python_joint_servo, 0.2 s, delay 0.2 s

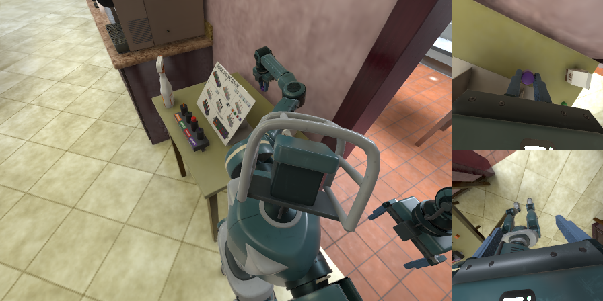R joints 133 43 -85 118 -45 103 -98, 279 -139 360, -1 0 -100, 0 -100 0, 110. L joints 108 31 87 62 87 87 108, 341 725 213, 23 9 -97, 37 -93 -1, 25. Torso joints 494. Base. Camera -165 -163 907, 20 59 -78, 95 -30 1
right.servo_j([2.318, 0.742, -1.491, 2.055, -0.782, 1.795, -1.710])
right.gripper.move(0.110)
left.servo_j([1.878, 0.536, 1.519, 1.087, 1.522, 1.518, 1.879])
left.gripper.move(0.025)
torso.move(0.494)
base.move(0.000, 0.000, 0.000)

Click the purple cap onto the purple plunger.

left.servo_j([2.028, 0.525, 1.327, 1.228, 1.443, 1.664, 1.717])
left.gripper.move(0.019)
